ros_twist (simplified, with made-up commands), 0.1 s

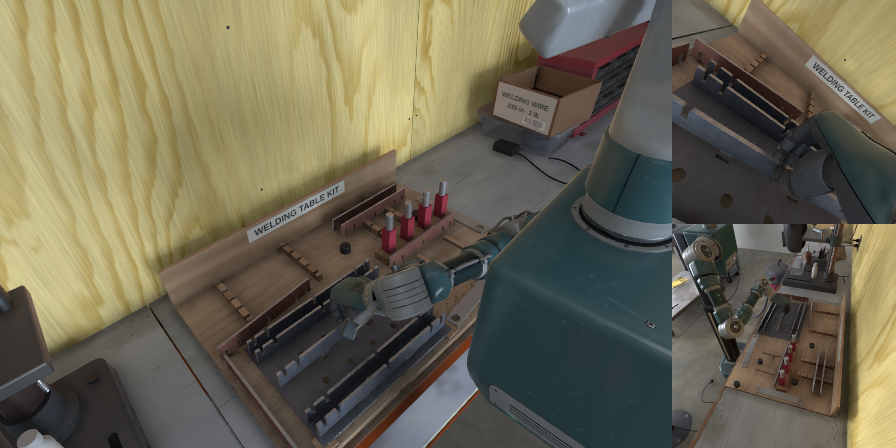R 412 -8 78, 14 0 -99, 99 -6 14, 1, tips 14 40 124, 23 55 125, 6 55 125, -10 43 56, -22 41 51. Base. Camera 22 350 749, 58 -53 -62, -70 -71 -6

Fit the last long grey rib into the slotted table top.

twist: {linear: {x: -0.010, y: -0.004, z: -0.031}, angular: {x: 0.09, y: 0.03, z: -0.09}}
gripper: {position: 0.000}
thumb: {thumb_x: 0.000, thumb_y: 0.000, thumb_z: 0.000}
index: {index_x: 0.000, index_y: 0.000, index_z: 0.000}
middle: {middle_x: 0.000, middle_y: 0.000, middle_z: 0.000}
ring: {ring_x: 0.000, ring_y: 0.000, ring_z: 0.000}
little: {little_x: 0.000, little_y: 0.000, little_z: 0.000}
cmd_vel: {linear: {x: 0.000, y: 0.000}, angular: {z: 0.00}}
